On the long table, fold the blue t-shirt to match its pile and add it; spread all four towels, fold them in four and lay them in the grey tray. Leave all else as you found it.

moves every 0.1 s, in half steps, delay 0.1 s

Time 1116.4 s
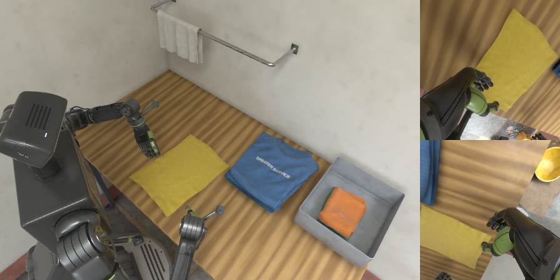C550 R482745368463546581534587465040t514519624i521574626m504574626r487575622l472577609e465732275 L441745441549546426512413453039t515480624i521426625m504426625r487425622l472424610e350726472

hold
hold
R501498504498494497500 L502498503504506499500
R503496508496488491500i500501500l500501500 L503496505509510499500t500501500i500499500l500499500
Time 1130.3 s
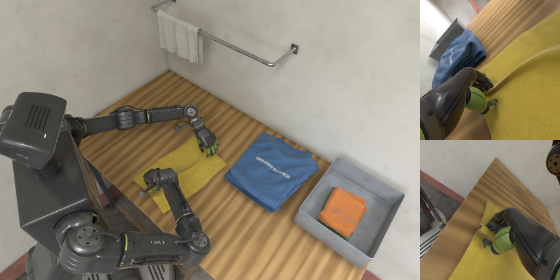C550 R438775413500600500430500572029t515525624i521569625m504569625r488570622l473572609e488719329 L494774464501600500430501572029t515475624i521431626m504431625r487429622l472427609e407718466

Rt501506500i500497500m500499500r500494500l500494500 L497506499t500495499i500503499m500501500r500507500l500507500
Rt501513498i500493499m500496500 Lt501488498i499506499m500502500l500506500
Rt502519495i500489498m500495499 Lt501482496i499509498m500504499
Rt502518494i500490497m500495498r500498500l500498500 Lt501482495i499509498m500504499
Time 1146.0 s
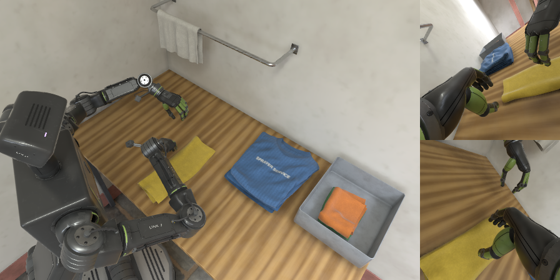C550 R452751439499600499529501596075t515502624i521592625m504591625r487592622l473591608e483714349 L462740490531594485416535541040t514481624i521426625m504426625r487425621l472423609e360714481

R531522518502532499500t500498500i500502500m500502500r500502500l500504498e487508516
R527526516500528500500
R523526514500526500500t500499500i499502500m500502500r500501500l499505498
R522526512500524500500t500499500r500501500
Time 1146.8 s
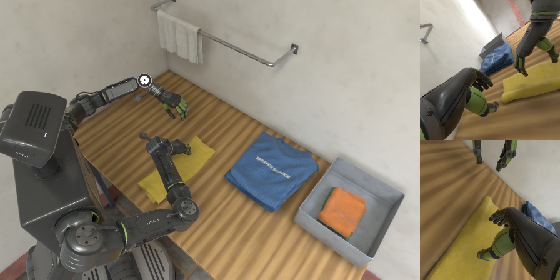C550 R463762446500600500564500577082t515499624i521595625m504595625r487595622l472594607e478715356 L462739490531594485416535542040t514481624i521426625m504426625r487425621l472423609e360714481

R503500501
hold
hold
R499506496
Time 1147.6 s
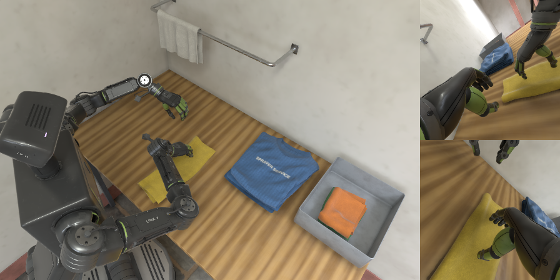C550 R464767446500600499566501575082t515498624i521595625m504595625r487595622l472594607e478716355 L462739490531594485416535541040t514481624i521426625m504426625r487425621l472423609e360714481

R501518494
R501520494
R501518494
R501510494
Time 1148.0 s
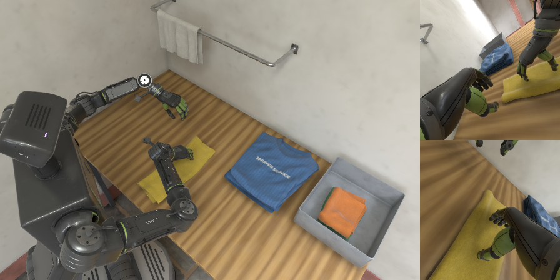C550 R465772445500600500566500575082t515498624i521595625m504595625r487595622l472594607e477718354 L462739490531594485416535541040t514481624i521426625m504426625r487425621l472423609e360714481

hold
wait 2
R499498498
R499502498
R499504498
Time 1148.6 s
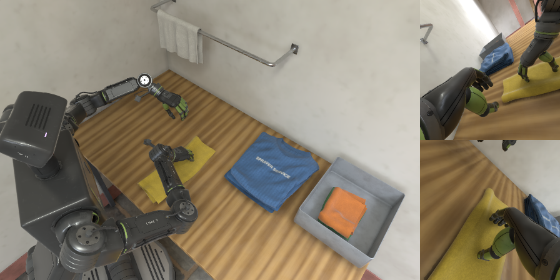C550 R465773445500600500566500575082t515498624i521595625m504595625r487595622l472594607e477719354 L462739490531594485416535541040t514481624i521426625m504426625r487425621l472423609e360714481

R499504498
R499504498
R498506497
R499506496
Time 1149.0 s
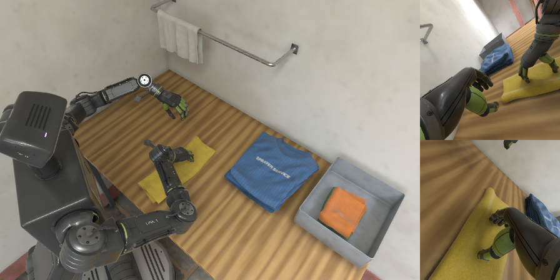C550 R465775445500600500566500575082t514498624i521596625m504595625r487595622l472594607e476719354 L462739490531594485416535542040t514481624i521426625m504426625r487425621l472423609e360714481

R501504497
R501504497t501504500i500498500m501498500r500494500l500497501
Rt501511501i500494501m501497500
Rt501518501i500491501m500495500
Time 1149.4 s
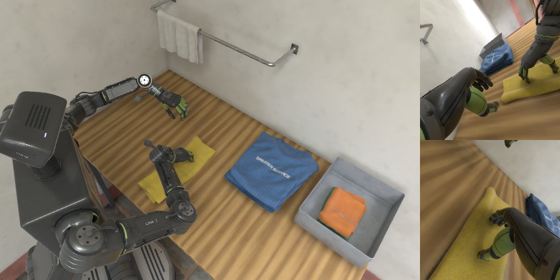C550 R465775445500600500566500575080t515499624i521594625m504594625r487591622l473590609e476720354 L462739490531594485416535542040t514481624i521426625m504426625r487425621l472423609e360714481

R501504497t501519501i500490501m500494501r500497500l499500500
Rt501517500i500491500m500494500r500497500
R499506496t501513499i500492500m500494500r500496500l500499500
R499506496t501512498i500492499m500494499r500494500l500497500
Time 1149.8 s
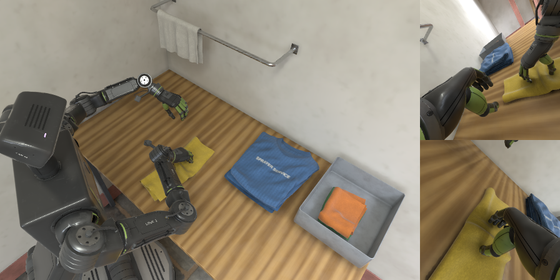C550 R465775445500600500566500575058t515514625i521586626m504588625r487588622l473588610e476720354 L462739490531594485416535542040t514481624i521426625m504426625r487425621l472423609e360714481

Rt501508499i500493499m500493500r500492500l500494499
Rt500504499m500495500l500494500
Rt500497500i500499500m500498500r500499500l499500499
Rt500491500i500503500m500502500r500503500l499506499
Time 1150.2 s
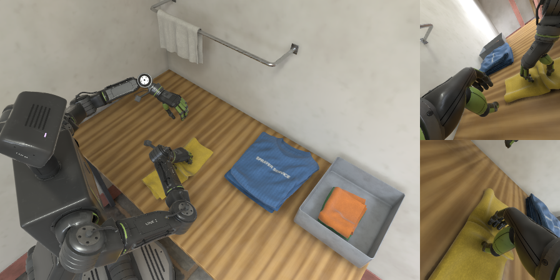C550 R465775445500600500566500575047t515519624i521580625m504582625r488580622l473580610e476720354 L462739490531594485416535542040t514481624i521426625m504426625r487425621l472423609e360714481

Rt500490500i500504500r500505500l499507499
R499502496t500489501i500505500m500503501
Rt500490501i500504500r500502500
Rt500491500i500504500m500502501
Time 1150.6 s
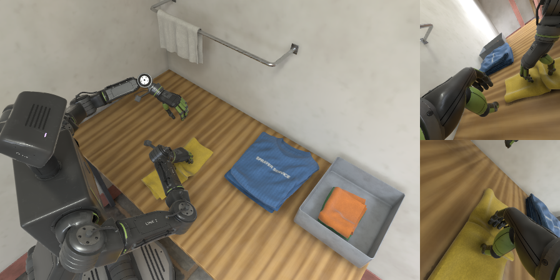C550 R465775445500600500566500575058t515511624i521584625m504584625r487585622l472587609e476720354 L462739490531594485416535541040t514481624i521426625m504426625r487425621l472423609e360714481

R499504496
Rt500504500i500498500m500499500r500494500l501494500
Rt500513500i500493500m500497500
Rt501520499i500490500m500495500
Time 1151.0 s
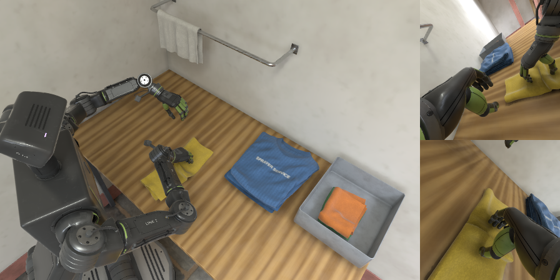C550 R465775445500600500566500575059t515510624i521583625m504584625r487581622l473582609e476720354 L462739490531594485416535542040t514481624i521426625m504426625r487425621l472423609e360714481

Rt501520498i500491500
R502506496t501517497i500491499m500494499r500496500l500497500
Rt500509498i500492499m500494499r500493500l500494500
Rt500503500m500494500r500493500l500493500
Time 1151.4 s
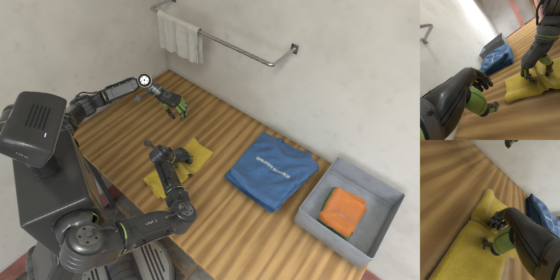C550 R465775445500600500566500575033t516529622i521575625m504578625r488578622l473579609e476720354 L462739490531594485416535541040t514481624i521426625m504426625r487425621l472423609e360714481

Rt500498501i500496500r500494500l500494500
Rt500500501i500496500m500497500r500495500
Rt500499501i500497500l500497500
Rt500504500i500495500m500496500r500497500l500497500
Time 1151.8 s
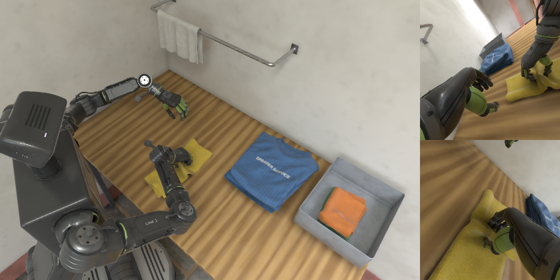C550 R465775445500600501566499575029t516529623i521572625m504574625r488570622l473572609e476720354 L462739490531594485416535541040t514481624i521426625m504426625r487425621l472423609e360714481

R498506494t500508498i500493499m500495500r500497500
Rt501510498i500492499m500495500l500498500
Rt501511497i500492498m500495499r500497500l500497500
Ri500493498m500496499r500497500
